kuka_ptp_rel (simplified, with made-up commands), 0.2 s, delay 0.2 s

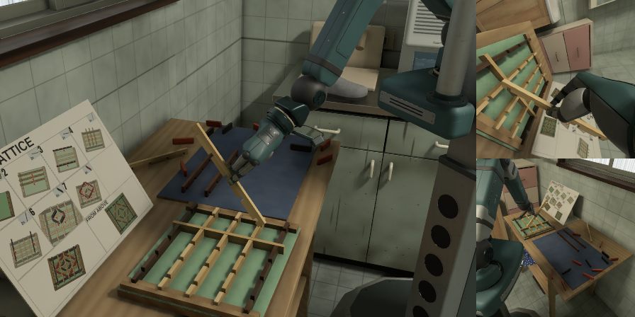R joints -93 46 103 -22 -43, 32 657 156, 39 42 -82, -60 79 12, 0, tips 15 38 124, 16 56 125, 7 45 63. Torso joints 694. Base. Camera -771 1072 662, 79 -41 -45, -46 -89 1

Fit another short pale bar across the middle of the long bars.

PTP_REL {A1 -0.19, A2 0.01, A3 -0.06, A4 -0.14, A5 -0.33}
